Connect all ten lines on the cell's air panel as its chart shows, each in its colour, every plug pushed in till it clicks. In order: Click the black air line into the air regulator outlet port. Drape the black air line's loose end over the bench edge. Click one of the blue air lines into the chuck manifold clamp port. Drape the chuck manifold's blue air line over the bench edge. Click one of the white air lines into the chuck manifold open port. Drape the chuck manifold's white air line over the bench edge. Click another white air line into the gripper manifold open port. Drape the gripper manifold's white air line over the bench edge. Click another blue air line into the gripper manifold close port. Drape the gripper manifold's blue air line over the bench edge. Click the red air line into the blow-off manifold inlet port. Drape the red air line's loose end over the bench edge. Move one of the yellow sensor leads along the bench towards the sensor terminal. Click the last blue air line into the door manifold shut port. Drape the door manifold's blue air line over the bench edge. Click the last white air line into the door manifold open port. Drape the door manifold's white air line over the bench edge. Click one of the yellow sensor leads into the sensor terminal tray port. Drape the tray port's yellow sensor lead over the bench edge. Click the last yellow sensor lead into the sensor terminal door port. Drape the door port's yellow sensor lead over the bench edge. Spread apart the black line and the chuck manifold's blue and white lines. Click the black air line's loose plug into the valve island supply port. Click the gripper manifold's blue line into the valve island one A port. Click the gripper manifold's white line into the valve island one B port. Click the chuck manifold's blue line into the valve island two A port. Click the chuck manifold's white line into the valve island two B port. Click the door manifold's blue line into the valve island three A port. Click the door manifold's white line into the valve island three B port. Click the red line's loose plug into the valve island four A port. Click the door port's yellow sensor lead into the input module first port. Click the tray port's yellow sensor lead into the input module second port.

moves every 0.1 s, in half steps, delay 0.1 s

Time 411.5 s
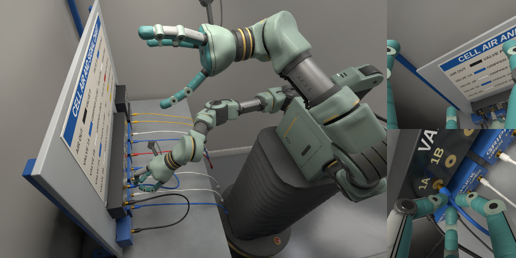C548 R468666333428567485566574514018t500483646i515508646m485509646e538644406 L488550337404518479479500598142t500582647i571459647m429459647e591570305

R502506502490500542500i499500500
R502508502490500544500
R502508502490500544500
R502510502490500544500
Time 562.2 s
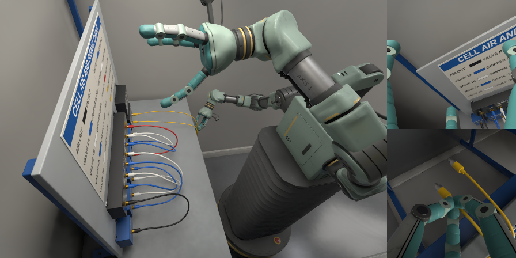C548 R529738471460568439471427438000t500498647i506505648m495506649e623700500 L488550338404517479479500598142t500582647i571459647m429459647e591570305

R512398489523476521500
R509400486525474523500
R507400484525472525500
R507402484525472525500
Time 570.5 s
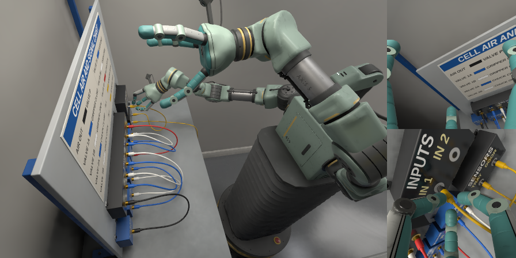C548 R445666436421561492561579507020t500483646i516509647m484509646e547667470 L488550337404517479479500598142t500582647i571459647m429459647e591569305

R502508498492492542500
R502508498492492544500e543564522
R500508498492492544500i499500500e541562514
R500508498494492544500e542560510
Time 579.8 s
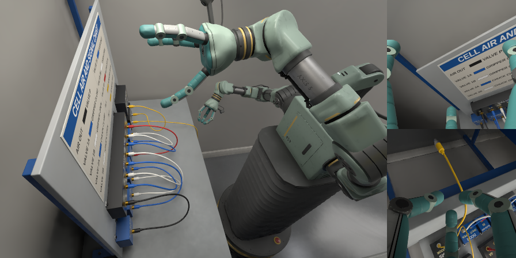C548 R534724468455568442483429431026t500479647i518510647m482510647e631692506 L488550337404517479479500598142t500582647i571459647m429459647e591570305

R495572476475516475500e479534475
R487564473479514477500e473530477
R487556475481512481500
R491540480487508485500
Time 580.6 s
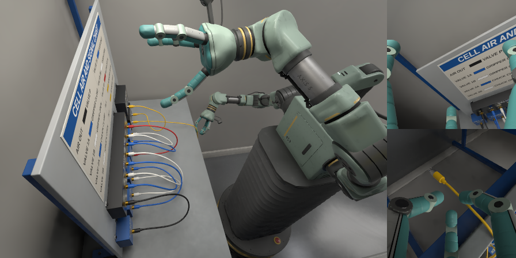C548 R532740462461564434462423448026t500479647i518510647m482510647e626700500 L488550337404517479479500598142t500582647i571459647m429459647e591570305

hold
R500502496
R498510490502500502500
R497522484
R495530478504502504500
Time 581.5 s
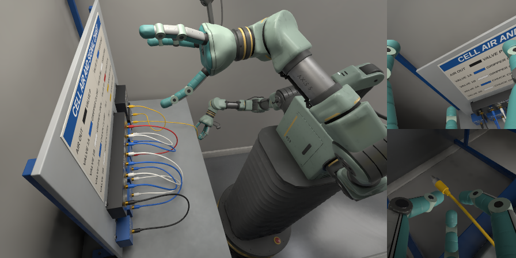C548 R530749457458564436464423447026t500479647i518510647m482510647e625706494 L488550337404517479479500598142t500582647i571459647m429459647e591570305

R500510490
hold
hold
Rt500504500i496498500m504498500
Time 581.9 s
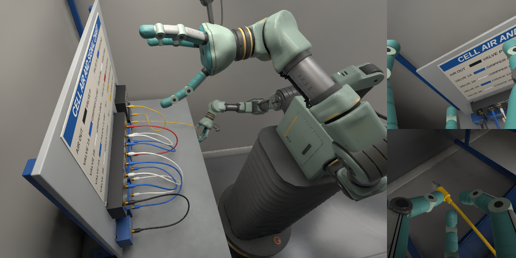C548 R530750456458564436465423446025t500479647i518510647m482510647e625707493 L488550338404517479479500598142t500582647i571459647m429459647e591570305

Rt500505500
Rt500505500i496498500m504498500
Rt500505500i496498500m505498500
Rt500505500i496498500m504498500
Rt500505500i496497500m505497500
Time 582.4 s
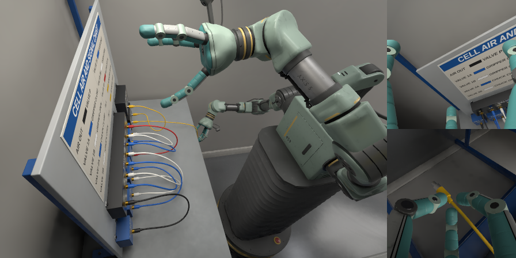C548 R530750456458564436465423446013t500486647i513508647m487508647e625707493 L488550338404517479479500598142t500582647i571459647m429459647e591570305

Rt500505500i495497500m505497500
Rt500505500i495497500m505497500
Rt500505500i495497500m505497500
Rt500505500i494497499m506497499
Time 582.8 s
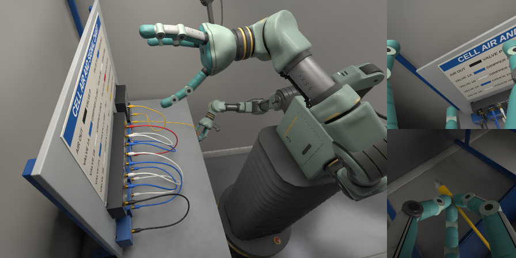C548 R530750456458564436465423446003t500492647i509505648m492505648e625707493 L488550337404517479479500598142t500582647i571459647m429459647e591570305

Rt500506500i493497499m507496499
Rt500507499i492496498m508496498
Rt500504498i494497497m506497497
Rt500514492i481489488m519489488
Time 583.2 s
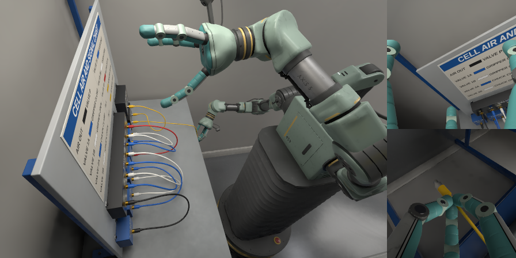C548 R530750456458564436465423446000t500495649i508505650m492505650e625707493 L488550337404517479479500598142t500582647i571459647m429459647e591570305

Rt500527482i466481472m534480471
Rt500536471i456475452m544475451
Rt500536469i456475449m544474448
Rt500533472i458475453m542474452
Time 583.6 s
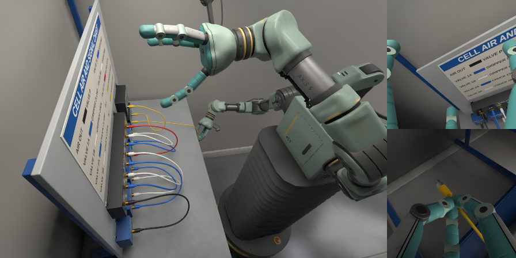C548 R530750456458564436465423446000t500499646i506505649m495505649e625707493 L488550337404517479479500598142t500582647i571459647m429459647e591570305

Rt500532473m542473453
Rt500533472i458474452m542473451
R504488500502500502500i458473451m543473450
R506478500504498502500t500534471i457473450m543472449
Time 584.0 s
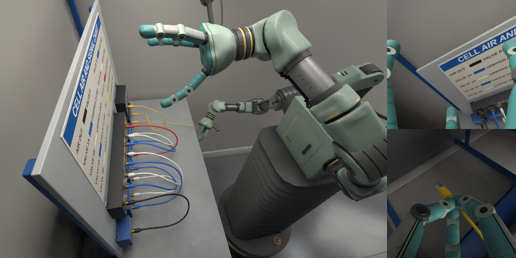C548 R530750456458564436465424446000t500499646i506506649m495506649e625707493 L488550337404517479479500598142t500582647i571459647m429459647e591570305

R510456500506494504500t500534470i457473448m543472447
R514436501508492506500t500535469i456473447m544472446e507474528
R516414503512486510500i456472446m544472445e506462538
R518398503515482513500e500450548
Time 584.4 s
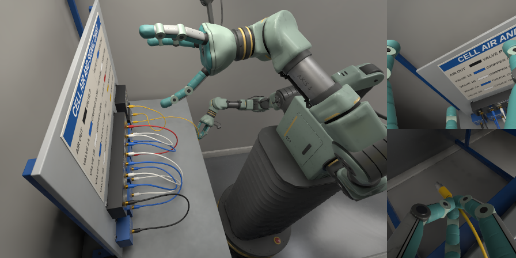C548 R531741457458566437470425441000t500499646i506506649m495506649e627703497 L488550338404517479479500598142t500582647i571459647m429459647e591570305

R512388503519476515500e486438555
R506382500521472517500e474432557
R500380500523468519500e462426554
R498380498525466519500
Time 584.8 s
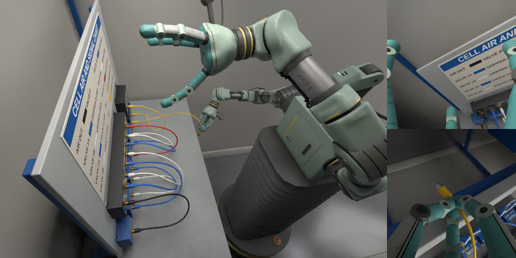C548 R533722457461570440487431428000t500499646i506506649m495506649e624691507 L488550337404517479479500598142t500582647i571459647m429459647e591570305

R496382498525464521500
R494386498525464521500
R490396500525468523500
R486406499527472525500
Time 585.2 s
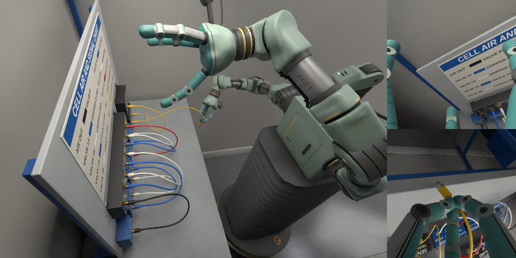C548 R531703457464574443511443418000t500499646i506506649m495506649e616677515 L488550337404517479479500598142t500582647i571459647m429459647e591570305

R478422499527476529500
R472434499527478533500e462472504
R466444497527480535500
R466450499527480535500
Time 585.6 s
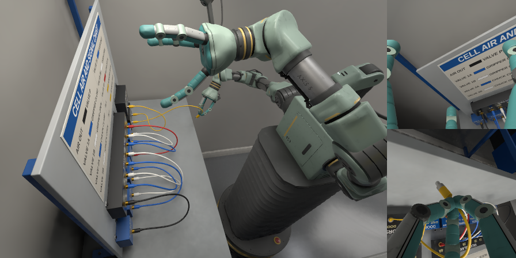C548 R526691458458576450532461414000t500499646i506506649m495506649e610670517 L488550337404517479479500598142t500582647i571459647m429459647e591570305

R464450498529482535500
R466452499529482535500
R464452498529482535500
R466452499527482535500
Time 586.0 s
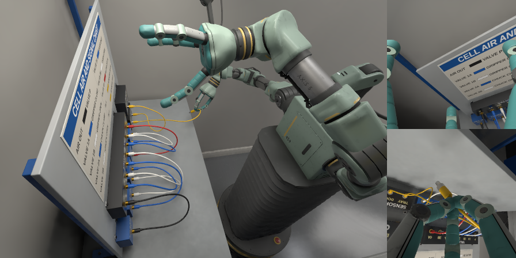C548 R519683458447574458547484413000t500499646i506506649m495506649e605666517 L488550337404517479479500598142t500582647i571459647m429459647e591570305

R464452498526482537500
R466452499526482537500
R464452500528482537500
R466452501527482535500
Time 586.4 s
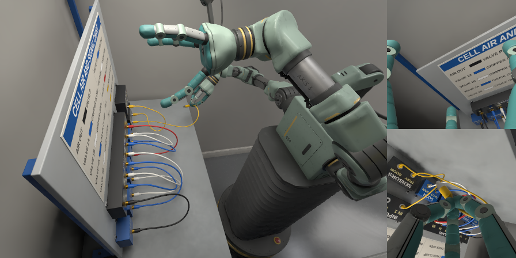C548 R512675458436568463557510419000t500499646i505506649m495506649e602664517 L488550338404517479479500598142t500582647i571459647m429459647e591570305

R464452498527482535500
R466452499527482535500e476504491
R464452498528482537500
R464452500528482537500
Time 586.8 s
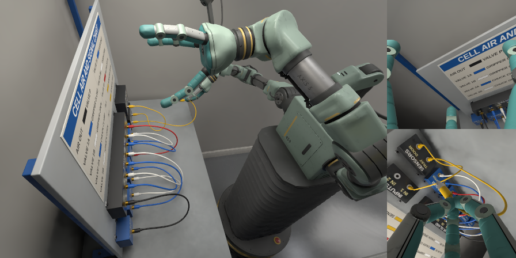C548 R505667458427559466561535429000t500499646i505506648m495506649e598664516 L488550337404517479479500598142t500582647i571459647m429459647e591570305

R462454500529482535500
R460456498529482533500
R450464496531482527500e459500484
R438470493535482522500e443498478
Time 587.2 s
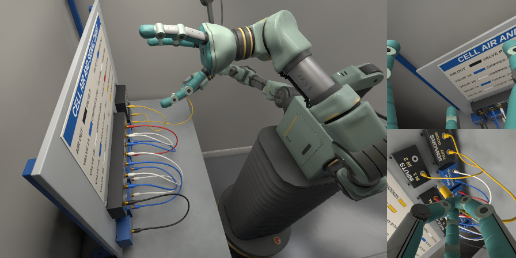C548 R497660458420550467559558444000t500499646i505506648m495506649e594665514 L488550338404517479479500598142t500582647i571459647m429459647e591570305

R424480493537484516500e423498465
R412488490542484512500e410504452
R406494488544486508500e399508438
R403494486546486506500e395510428
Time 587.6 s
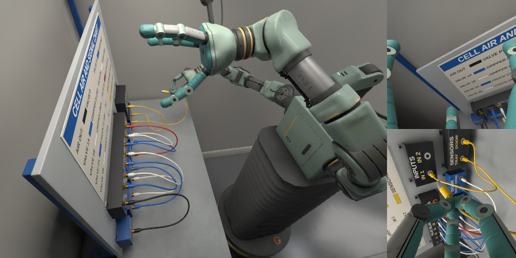C548 R482658457419551471559573466000t500499646i505506648m495506649e579664507 L488550338404517479479500598142t500582647i571459647m429459647e591570305

R403492486546486504500e397504422
R405494486544486504500e405500420
R411500486542486504500
R418508489538488506500
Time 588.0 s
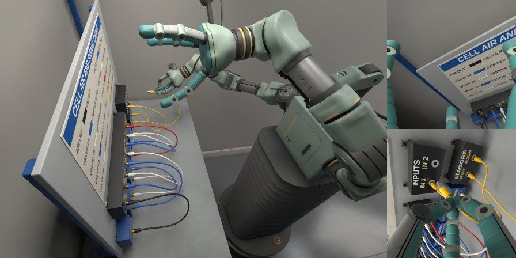C548 R465658455420557478559580492000t500499646i505506648m495506649e563664495 L488550337404518479479500598142t500582647i571459647m429459647e591569305

R430518489530490505500
R440528489522492507500
R454532490514494507500
R466534493510494506500
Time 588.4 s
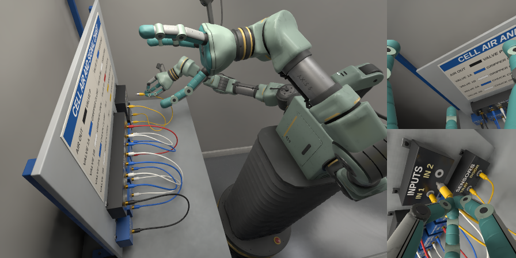C548 R453662454420557482557582508000t500499646i505506648m495506649e556665486 L488550337404517479479500598142t500582647i571459647m429459647e591569305

R478526495506496504500
R486516495
R494506496502500502500
hold
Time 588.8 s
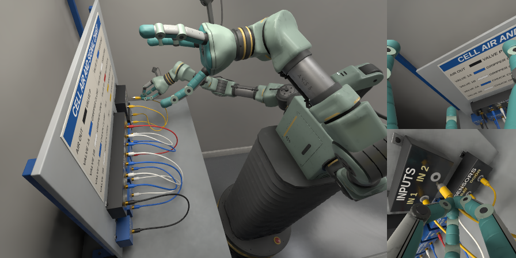C548 R450666453419556482555583512000t500499646i505506648m495506649e555667484 L488550338404517479479500598142t500582647i571459647m429459647e591569305

hold
hold
hold
hold
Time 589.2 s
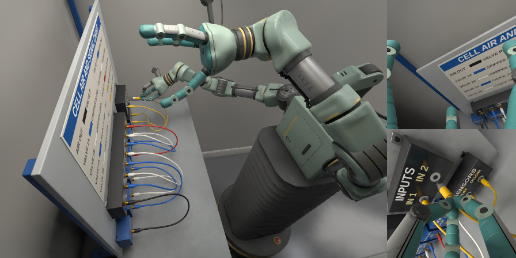C548 R450666453419556483555583512000t500499646i505506648m495506649e555667484 L488550337404517479479500598142t500582647i571459647m429459647e591569305

R494494498502500496500
R488494495502500490500
R480492493503500484500
R482492491503500484500
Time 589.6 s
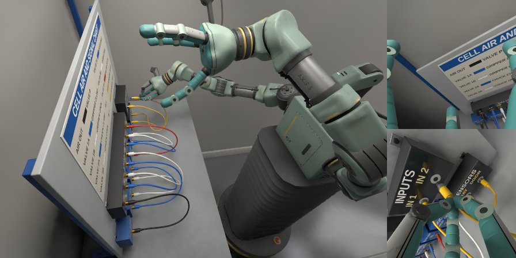C548 R448666453422560483559580513000t500499646i505506648m495506649e553665481 L488550338404517479479500598142t500582647i571459647m429459647e591569305

R488492493
hold
R502496498502500498500
hold
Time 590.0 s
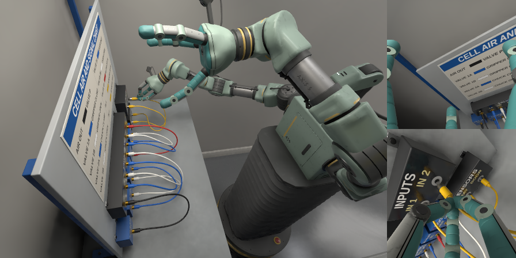C548 R446666452425564484562577513000t500499646i505506648m495506649e550662479 L488550337404518479479500598142t500582647i571459647m429459647e591569305

hold
hold
hold
hold
R504496500
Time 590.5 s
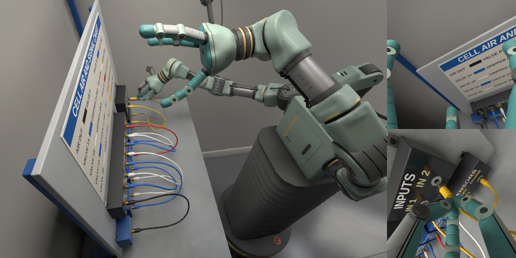C548 R446666452425564484563577514000t500499646i505506648m495506649e550662478 L488550337404517479479500598142t500582647i571459647m429459647e591569305

R500496500
R498496498
R494496496
R494496496
R494496496
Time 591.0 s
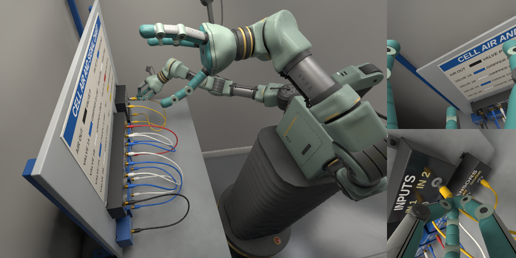C548 R445666452425564484563577514000t500499646i505506648m495506649e549661478 L488550338404517479479500598142t500582647i571459647m429459647e591569305

R496494496
R496494496
R494496496
R494496494
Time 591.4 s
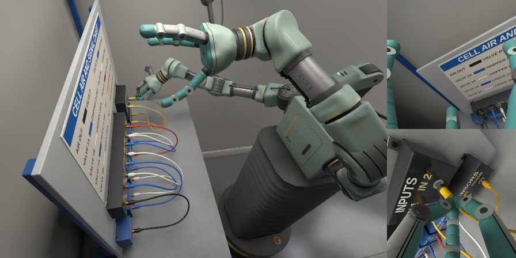C548 R444666452425564484563576514000t500499646i505506648m495506649e548661477 L489550338404517479479500598142t500582647i571459647m429459647e591569305

R494496494
hold
hold
hold
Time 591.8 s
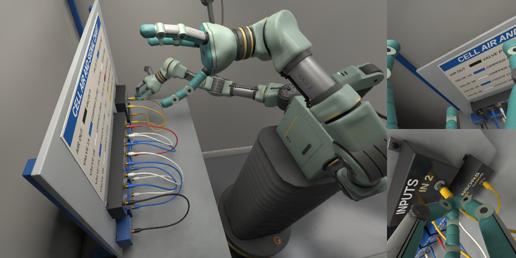C548 R443666452425565484563576514000t500499646i505506648m495506649e548660476 L489550338404517479479500598142t500582647i571459647m429459647e591570305

hold
R500496496t500531473i459473452m541473451
R502496496t500514488i475482476m525482476
R504496496t500492499i499496494m501497494
R504496498498500502500t500484501i509502498m491503498
R504498498498500510500i510503499m490504499
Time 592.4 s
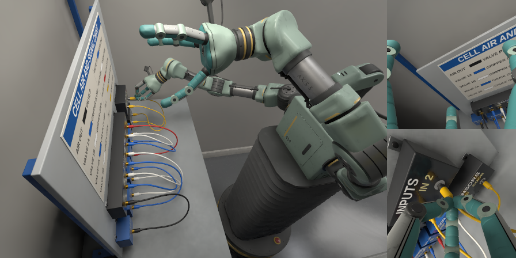C548 R443666452425564484563577514003t500492645i509506646m492505646e548660476 L488550337404518479479500598142t500582647i571459647m429459647e591570305

R504500498495500518500i509504500m491505500
R504506498493500530500i504502501m496502501
R502508498490500540500i500501501m499500501
R502510498490500546500e541574516
